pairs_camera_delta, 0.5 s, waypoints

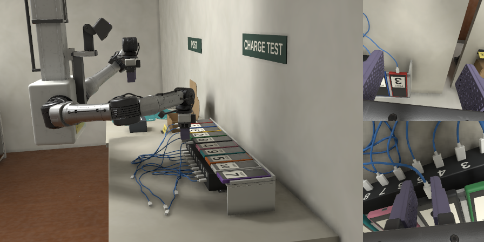R 16 64 1782, 4 97 23, 2 -23 97, 21. L -255 -218 2133, 3 97 23, -6 -23 97, 94. Base. Camera 613, -3 -97 -23

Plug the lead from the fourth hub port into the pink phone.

R: position x=-74 y=+23 z=-28 rotation rx=+1.1 ry=+32.1 rz=+7.6 | L: position x=+0 y=+0 z=+0 | base forward=+0 left=+0 turn_left=+0.0
